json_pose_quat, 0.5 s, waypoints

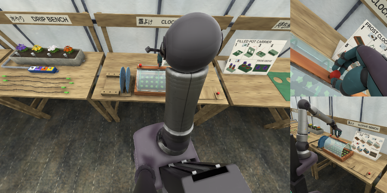R 558 -87 260, 0 0 -100, 97 -26 0, 12, tips 15 33 124, 24 60 125, 6 60 125, -10 43 56, -22 42 51. Base. Camera 8 139 787, 50 -11 -86, -21 -98 0
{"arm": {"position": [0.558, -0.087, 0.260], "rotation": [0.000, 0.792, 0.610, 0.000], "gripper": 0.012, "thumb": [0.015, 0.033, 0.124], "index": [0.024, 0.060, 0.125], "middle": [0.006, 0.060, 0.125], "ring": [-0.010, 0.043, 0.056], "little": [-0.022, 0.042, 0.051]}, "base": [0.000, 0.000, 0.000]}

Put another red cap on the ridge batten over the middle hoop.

{"arm": {"position": [0.561, -0.086, 0.250], "rotation": [-0.001, 0.792, 0.610, -0.003], "gripper": 0.000, "thumb": [0.016, 0.041, 0.122], "index": [0.023, 0.056, 0.125], "middle": [0.007, 0.058, 0.124], "ring": [-0.010, 0.043, 0.057]}}
